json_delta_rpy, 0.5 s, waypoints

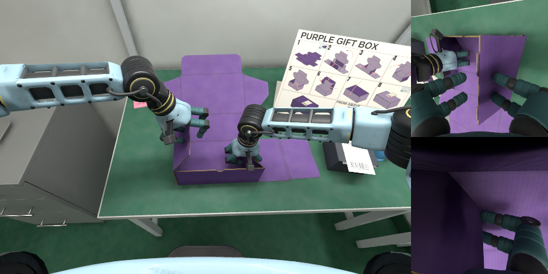R 435 -124 10, 0 -1 -100, -4 100 -1, 0, tips 19 -8 110, 19 8 108, -19 5 108, -19 -6 108. L 430 35 178, 3 -41 -91, -5 91 -41, 38, tips 19 27 112, 19 -27 112, -19 -27 111, -19 27 112. Base. Head 0 57. Camera 123 -1 642, 54 0 -84, 0 -100 0

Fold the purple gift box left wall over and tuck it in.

{"right": {"position": {"x": 0.2, "y": 1.2, "z": -3.2}, "rotation": {"roll": 0.0, "pitch": -0.1, "yaw": -0.4}, "grip": 0.01, "thumb": {"thumb_x": 0.0, "thumb_y": 7.9, "thumb_z": -4.7}, "index": {"index_x": 0.0, "index_y": -8.6, "index_z": -5.7}, "middle": {"middle_x": 0.0, "middle_y": -4.2, "middle_z": -3.7}, "ring": {"ring_x": 0.0, "ring_y": 5.2, "ring_z": -4.3}}, "left": {"position": {"x": 2.2, "y": -28.5, "z": -19.2}, "rotation": {"roll": -0.6, "pitch": -0.1, "yaw": 0.1}, "grip": 0.33, "thumb": {"thumb_x": 0.0, "thumb_y": -1.0, "thumb_z": 0.0}, "index": {"index_x": 0.0, "index_y": 0.3, "index_z": -0.2}, "middle": {"middle_x": 0.0, "middle_y": -0.1, "middle_z": 0.1}, "ring": {"ring_x": 0.0, "ring_y": -0.4, "ring_z": 0.0}}, "base": {"forward": 0.0, "left": -0.2, "turn_left": 0.0}}
